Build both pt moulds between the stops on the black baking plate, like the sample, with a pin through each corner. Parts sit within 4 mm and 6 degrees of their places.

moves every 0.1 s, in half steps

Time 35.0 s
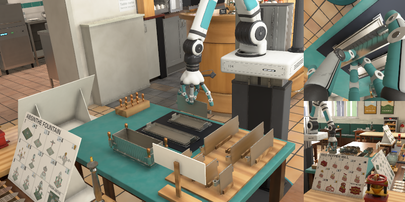C521 R536633588493600500431495428000t500493646i589471645m506507647r494506649l401467640e588485614

R512518507510494504500
R508520505508496503500
R503516502
R502514501
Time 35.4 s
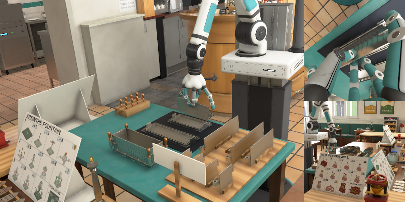C521 R538638588491599505433498426000t500493646i589471645m506507647r494506649l401467640e585486611

R502512501
R506510501496498502500
R508506503494498506500
R510504504492500505500m488488489
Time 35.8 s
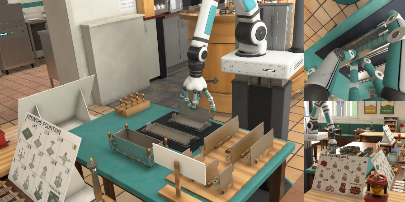C521 R538640588490599504434496425000t500493646i589471645m506507647r494506649l401467640e584487610

R508504503492500502500
R501506506492500497500
R496506507493500493500
R494506506494500494500
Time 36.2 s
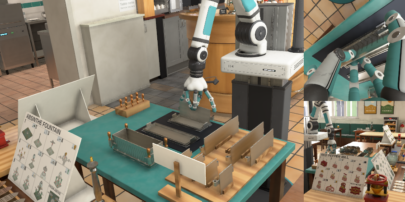C521 R539642589491600497434492426000t500493646i589471645m506507647r494506649l401467640e582487611

R497504505495500497500
R500502504
hold
hold
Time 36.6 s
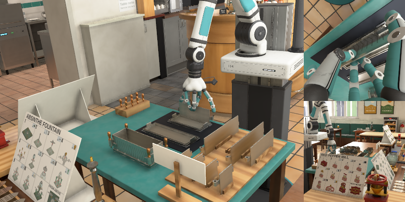C521 R538643589492600495434491426000t500493646i589471645m506507647r494506649l401467640e581488612

Rt500510494m491490492r509490492
R502496501t500503499m497497498r503496498
Rt500499500m500501500r500500499
Rr500501499
Rt500499499m500500499r500501498
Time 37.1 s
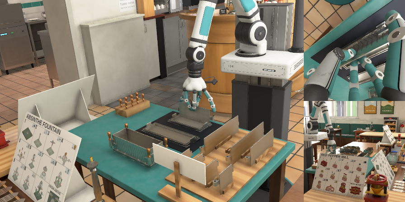C521 R538642589492600495434491426005t500491647i589471645m507508648r493508649l401467640e581487612

Rm500500499r500501499
Rt500497499i502499499m501502499r499502499l499500499
Rt500494500i509497496m503504500r497505500l495498496
Ri513496493m502503500r498504499l491497493
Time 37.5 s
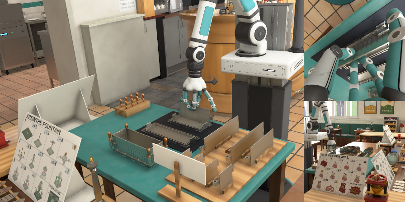C521 R539642589492600495434491426011t500486646i595469642m509510647r491511648l401467640e581487612

R499498502t500499501i513496492m500501500r500501499l491497494
R499486502t500498500i512496491m501502500r499502499l494499496
R501470503t500497500i511496491m502503500r498503500l492498493
R502454501i508497493m502503500r498503500
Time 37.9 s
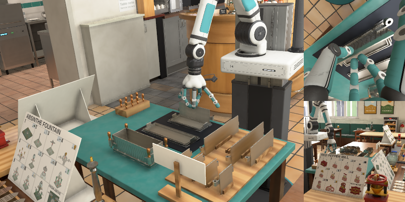C521 R538638589492600495434491426017t500483646i609464632m510513647r490513647l391465633e584486613

R504446498500502500500i505498496
R516462475499514497500
R532486445499530494500i501500499
R546498418497542493500
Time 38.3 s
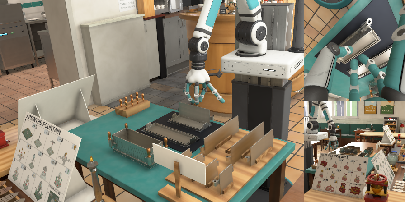C521 R543632581494600496422493437020t500482646i612463630m511514647r489514647l388464630e592483615

R558498399495552492500
R566498390495558492500i503499497
R568500387496560491500i504499496
R569500385496562491500
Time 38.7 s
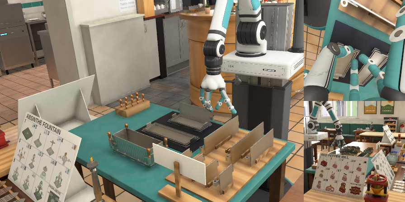C521 R558631556497600496403496477020t500482646i610464632m511514647r489514647l388464630e595484606

R569500385496562491500
R567500384496560491500
R567498384496560491500
R569498385498562492500
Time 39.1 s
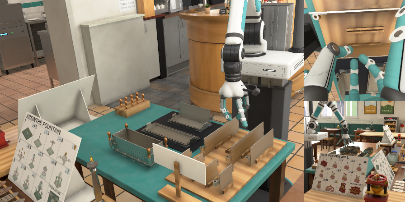C521 R573631530501600496403502524020t500482646i610465632m511514647r489514647l388464630e597488593

R569498385499562490500
R565500388499560490500
R561500394498556492500
R547498421499542494500
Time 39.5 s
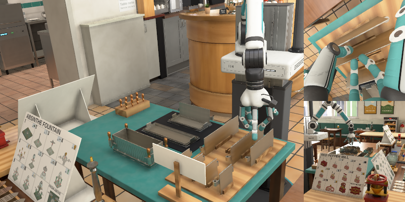C521 R586632508504600496420506560020t500482646i610465632m511514647r489514647l388464630e601495580

R529498454499526494500
R512498481498512496500
R502498497
hold
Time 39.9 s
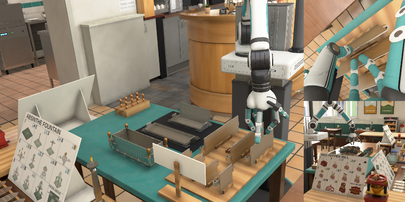C521 R590632502505600495428508569020t500482646i610465632m511514647r489514647l388464630e602497576

hold
R499512502
R499526502t500502500i503499497m498499500r501499500
R499532502500502500500t500505500m497496500r503496500
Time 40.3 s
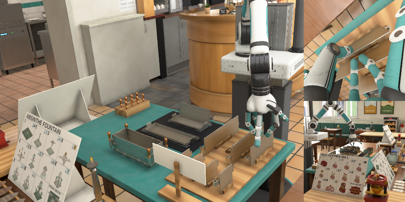C521 R590635502506600495428508569020t500482647i610465632m511514647r489514647l388464630e602499574

R499530502m497496500
R501526503t500505500m497495500r504496500
R501520503t500505500m496495500r504496500
R501512503t500505500m496495500r504495500
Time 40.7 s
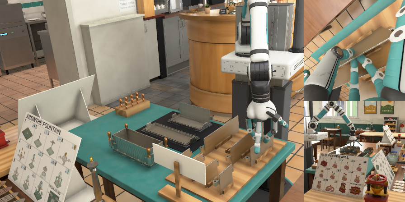C521 R590641501506600495428508569007t500490647i610464632m507509648r493509647l388464630e601502571

R501506503t500505500m495494501r504495499
Rt500505500m495494501r505494501
Rt500505496i502499498m495494495r505495496l501500501
Rt500510492i499500501m492490489r508491491l504501504
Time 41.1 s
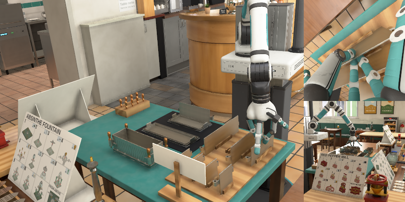C521 R590642501505600495428508569002t500491647i610464632m506506650r494507649l388464630e601502570

Rt500515488i496501504m489487486r510488487l506502505
Rt500514491i494502505m490488489l507502506
R499486502i493502505r510488491l506502505
R498468503i494502505l506502505
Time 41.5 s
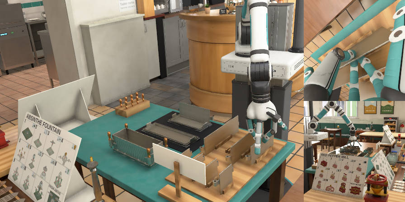C521 R590641501505600495428508569001t500493645i604466637m506507648r494507647l394466636e601502571

R496432507500498500500t500513492i494502504l506502505
R492400514500492500500i494502504l504501503
R471388536499478502500
R446396560500464504500i496501502r510487490
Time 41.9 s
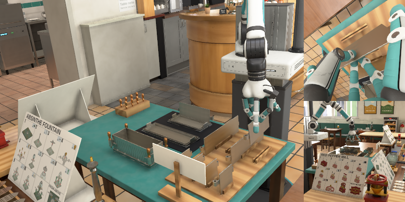C521 R585620507505600494420507560000t500493645i597468641m506507648r494507647l400467640e602493583

R427430579501452506500
R417466592503444507500i497501502
R412488596502442508500i496501502m490488491
R414494597502442508500
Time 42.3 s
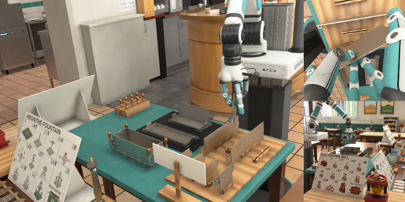C521 R569613524502600496404503528001t500493645i594469643m506507648r494507647l400467640e600486599

R413498599503440507500
R411500598503440507500
R411500598503440507500i498501501
R413502599505440508500
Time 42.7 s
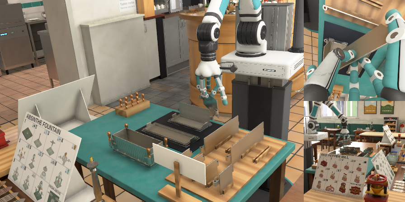C521 R547613548499600498403498477001t500493645i591470645m506507648r494507647l400467640e598483608

R413522599505440508500
R412546596505442508500
R417574592506444506500
R425590583506448506500
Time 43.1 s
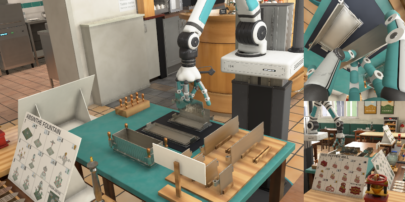C521 R529625568495600499422496438001t500493645i590471645m506507648r494507647l400467640e589485609

R448572557504464505500
R473542532502482504500
R490518515502492504500m490489491r511487489
hold
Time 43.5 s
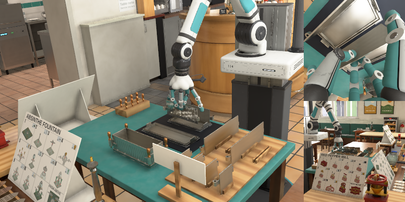C521 R523633574494600500431496428001t500493645i590471645m506507648r494507647l400467640e579489607

hold
hold
R506508506500500504500
R514518508501500510500
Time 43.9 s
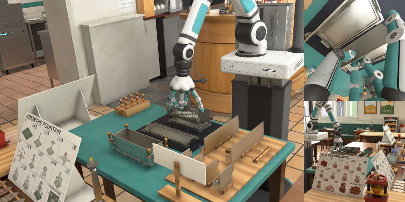C521 R524635575491600500431494428000t500493645i590471645m506507648r494507647l400467640e579489607

R512518507
R505514503
R501514503
R502512501
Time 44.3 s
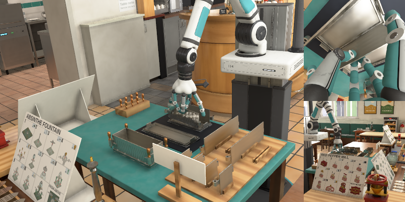C521 R525638575489599501431493428000t500493645i590471645m506507648r494507647l400467640e578491605

R503510499499500502500
R506508499
R507504500497500501500m490490492r511486489
R506502499495500497500
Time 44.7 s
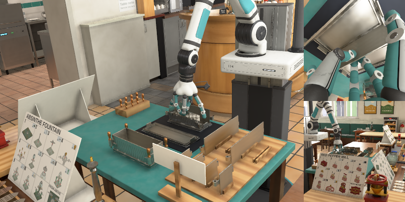C521 R526641575488599500431492428000t500493645i590471645m506507648r494507647l400467640e577491604

R501504503494500494500
R496508507493500493500
R495508508494500494500
R496504507495500497500
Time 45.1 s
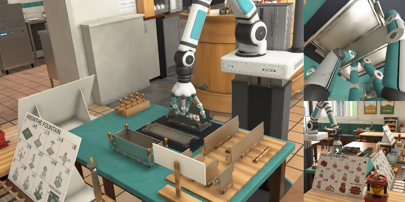C521 R525643575493600495431492428001t500493645i590471645m506507648r494507647l400467640e574492605

hold
hold
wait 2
Rt500510494m492493494r509489491
R501496503t500503498m497498498r503496497
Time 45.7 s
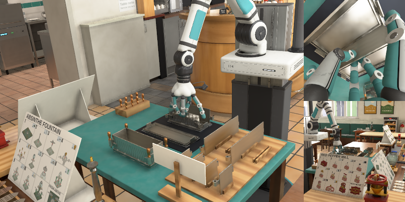C521 R525643575493600494431491428001t500493645i590471645m506507648r494507647l400467640e574493605

Rt500499500m500501500r500501500
hold
Rt500499500m500500499r500500499
Rm500500499r500500499
Rt500497499m501502499r498502499
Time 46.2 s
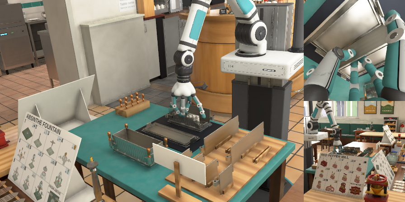C521 R525643575493600494431491428005t500491646i590471645m508509648r493509647l400467640e574492605

Rt500494500i508498496m503505500r497504500l496499497
Rt500493501i513496492m502504499r498503500l492497493
Rt500498501i516495489m500501499r500501500
R502488501t500497501i515495489m501502499r499502500l494498495
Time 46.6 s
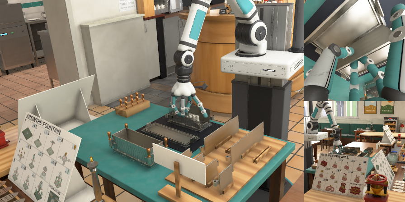C521 R525642575493600494431491428014t500485646i598468640m510512647r491512647l397466638e574492605

R502470501t500497501m501502500r498503500l494499496
R502456501t500497500i507498494l495499496
R501448498501498498500i503499497r499502500l492498493
R499458476501486498500i502499498
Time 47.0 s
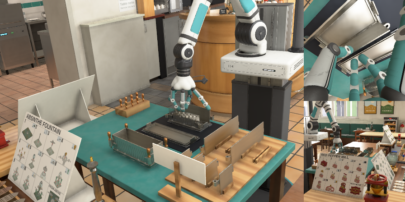C521 R525634575493600494431491428019t500482646i611464630m510514647r489514647l392465633e580489609

R495480440503468499500
R491496405504452500500l498499498
R489500378504438500500
R486500367503432499500
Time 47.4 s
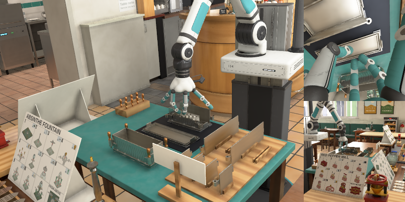C521 R523631555495600496461494408020t500482646i613463629m510514647r490515647l387464629e578492600

R488498365503430499500
R489498366503430499500
R489498366501432498500
R488498365501432498500
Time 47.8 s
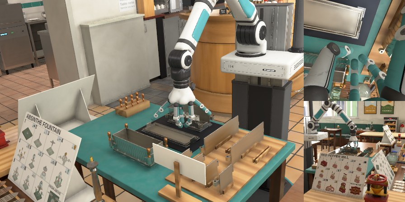C521 R520631525499600497513497401020t500482646i613463629m510514647r490515647l387463629e574503584

R486498367500430500500
R488498372498432499500
R490498380499438497500
R491498405498450499500
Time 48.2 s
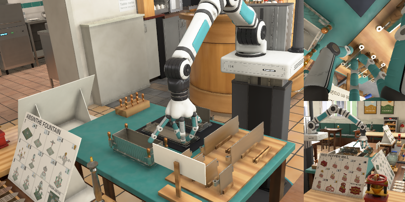C521 R518631495502600499561498420020t500482646i613463629m510514647r490515647l387463629e570520569

R495498440497468501500
R496496472497486501500
hold
hold
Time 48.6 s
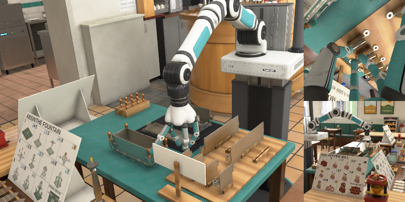C521 R517632486502600498572497431020t500482646i613463629m510514647r490515647l387463629e569527564

R498498503498500499500
R499498502
hold
R501506503
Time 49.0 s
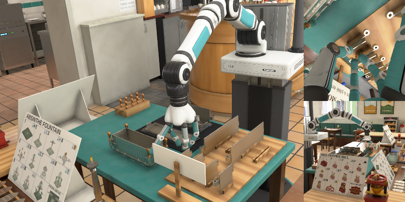C521 R517632486503600498572497431020t500482646i613463629m510514647r490515647l387463629e569527564

R501518503
R501528503t500503501m497497500r502497500
R501532503t500504501m497495500r503495500
R500530504t500505500m496495500
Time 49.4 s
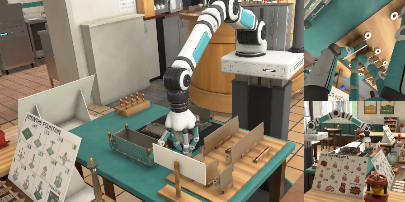C521 R517637486503600498572497431015t500484647i613463629m509512647r491513647l387463629e568530563

R498524503t500506499m496495499r504495499
R500516504t500506499m496495499r504495499
R501508503t500505500m496494501
R501504503t500504500m495494502r504495501
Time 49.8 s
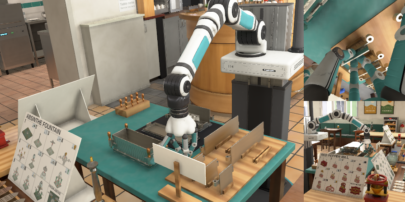C521 R517642487503600498572497431004t500491647i613463629m506507648r493508647l387463629e568532562

Rt500499500m498499499r505494502
Rt500505496i499500501m494493494r505495496l501500501
Rt500511492i494502505m491489490r508492490l504501504
Rt500516490m488486489r510489487l506502505
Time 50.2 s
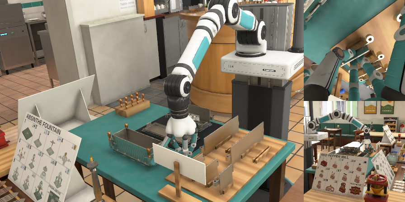C521 R517642486503600498572497431001t500491646i611464631m506506648r494506648l388463630e567532562

Ri494502505l507502506
Ri494502505r509490491l506502505
R498494503i494502505l506502505
Ri494502504l506502505
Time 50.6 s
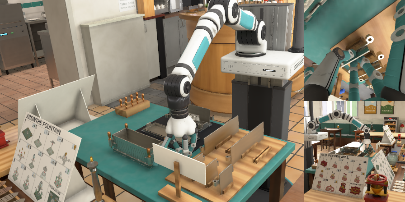C521 R517642487503600498572497431000t500492646i604466637m505506648r494506647l396466637e567532562

Ri494502504r510489491
Rt500513492i494502504
Ri493502504
R501494503
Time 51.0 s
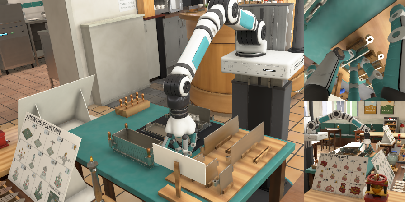C521 R517642487503600498572497431000t500492646i597468641m505506648r494506647l400467640e567532562

R501484503
R500464507i496502502
R500426519
R498396537
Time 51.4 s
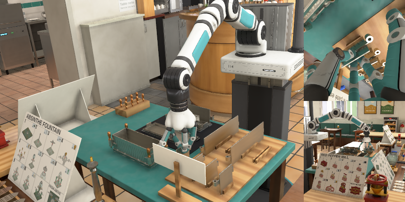C521 R517634488502600498572497431000t500492646i591471644m505506648r494506647l400467640e569526565

R498400574498498499500
R498424612498500496500i498500501m489486489
R496458632498500496500
R496486639498500496500
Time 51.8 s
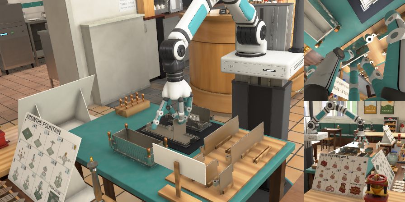C521 R517617510504600495572494431000t500492646i589471645m505506648r494506647l400467640e573506581

R498498640499500494500
R498498640499500494500
R497498637498500496500
R497498637
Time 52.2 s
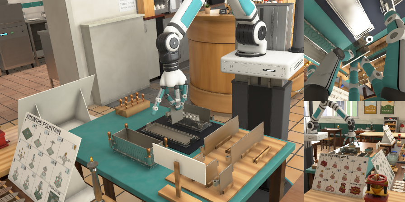C521 R516617536506600493572491431000t500492646i589471645m505506648r494506647l400467640e576495597

R499498638499500497500
R498500640498500496500
R496500639498500496500
R497498637499500497500
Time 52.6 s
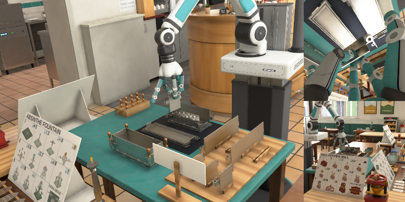C521 R516617567509599491572487432000t500492646i589471645m505506648r494506647l400467640e579488611

R498500631499500497500
R499502619499500497500
R499512584499500497500
R501522548
